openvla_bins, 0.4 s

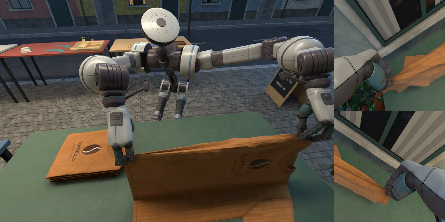R -122 146 512, 2 81 59, 13 58 -80, 0, tips 20 44 154, 30 62 155, 5 63 154. L 491 87 567, 2 80 60, -13 -59 80, 1, tips 21 -41 153, 31 -61 154, 6 -63 154. Base. Camera 690, -2 -80 -60

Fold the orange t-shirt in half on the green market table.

127 132 153 129 127 129 0 128 128 128 128 128 128 128 128 128 127 132 153 128 128 128 0 128 128 128 128 128 128 128 128 128 128 128 128
